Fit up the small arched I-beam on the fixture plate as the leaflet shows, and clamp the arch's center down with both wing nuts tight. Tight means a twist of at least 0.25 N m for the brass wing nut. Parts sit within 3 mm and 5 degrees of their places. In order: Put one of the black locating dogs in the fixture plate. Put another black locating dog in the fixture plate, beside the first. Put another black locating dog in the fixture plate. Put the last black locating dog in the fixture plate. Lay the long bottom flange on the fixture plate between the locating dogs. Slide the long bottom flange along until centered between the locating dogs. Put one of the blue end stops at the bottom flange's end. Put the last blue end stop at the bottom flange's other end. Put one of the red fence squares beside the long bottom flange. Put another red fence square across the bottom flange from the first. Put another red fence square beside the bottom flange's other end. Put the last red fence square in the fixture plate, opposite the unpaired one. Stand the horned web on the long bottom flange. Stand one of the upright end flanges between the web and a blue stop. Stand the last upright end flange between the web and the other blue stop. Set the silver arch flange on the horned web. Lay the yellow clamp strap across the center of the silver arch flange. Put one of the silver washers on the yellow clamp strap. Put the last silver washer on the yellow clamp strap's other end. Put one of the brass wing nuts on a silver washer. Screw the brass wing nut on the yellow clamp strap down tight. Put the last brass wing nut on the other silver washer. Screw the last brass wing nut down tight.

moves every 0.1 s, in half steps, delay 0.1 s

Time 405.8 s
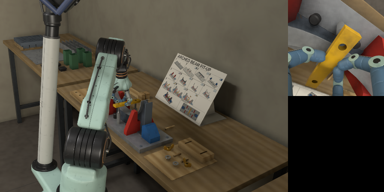C523 R480671646507600506441499580017t500474633i505509630m492509629e471581560

hold
R500506498504500499500
R500512498508500499500
R500516498
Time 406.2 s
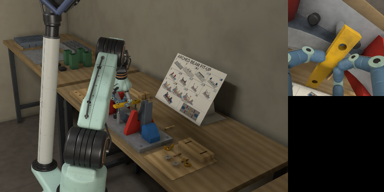C523 R480673646507599509441497580017t500474633i505509630m492509629e472581559

R500520500
R500524500
R500522500
R500520500
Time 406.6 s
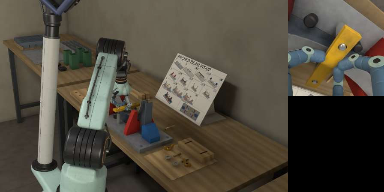C523 R480678646507599510441496580017t500474633i505509630m492509629e472581560

R500518500
hold
hold
Rt500523484i498485494m503487494
R500494500t500508495i499496498m501496498
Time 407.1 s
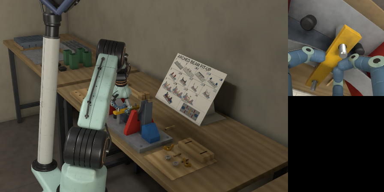C523 R480681646507599510441496580017t500474633i505509630m492509629e472583561

R500484500t500499501i501500500m499500500
R500470500500500502500t500497505i503501500m497501500
R500452498t500496508i504502500m496502500
R501440492498500500500t500499503i510504501m490505501
